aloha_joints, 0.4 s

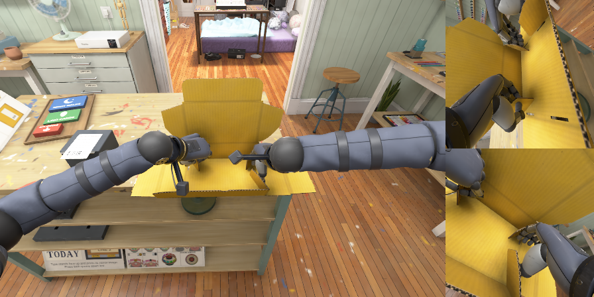R joints 98 38 -113 115 43 -65 91, 551 -118 29, 9 2 -100, 100 3 9, 61, tips 14 9 125, 23 84 126, 4 85 125, -12 85 122, -27 87 109. L joints 61 35 -67 106 41 -60 -2, 595 70 32, 46 18 -87, -47 88 -6, 0, tips 15 -37 105, 19 -51 107, 7 -45 63, -10 -43 56, -22 -41 51. Torso joints 621. Base. Head -1 42. Camera 130 -5 500, 75 -1 -67, -2 -100 0
[1.059, 0.619, -1.171, 1.844, 0.707, -1.042, -0.040, 0.00, 0.015, -0.037, 0.105, 0.019, -0.051, 0.107, 0.007, -0.045, 0.063, -0.010, -0.043, 0.056, -0.022, -0.041, 0.051, 1.709, 0.672, -1.964, 2.000, 0.755, -1.130, 1.596, 0.63, 0.014, 0.009, 0.125, 0.023, 0.084, 0.126, 0.004, 0.085, 0.125, -0.012, 0.085, 0.122, -0.027, 0.087, 0.109, 0.621, 0.000, 0.000, 0.000, -0.019, 0.731]

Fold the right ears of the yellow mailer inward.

[1.041, 0.614, -1.187, 1.823, 0.705, -1.025, -0.047, 0.00, 0.021, -0.060, 0.090, 0.025, -0.031, 0.090, 0.007, -0.045, 0.063, -0.010, -0.043, 0.056, -0.022, -0.041, 0.051, 1.698, 0.593, -1.945, 1.958, 0.776, -1.153, 1.592, 0.65, 0.016, 0.007, 0.125, 0.026, 0.087, 0.125, 0.004, 0.086, 0.125, -0.012, 0.087, 0.122, -0.028, 0.089, 0.109, 0.621, 0.000, 0.000, 0.001, -0.018, 0.731]
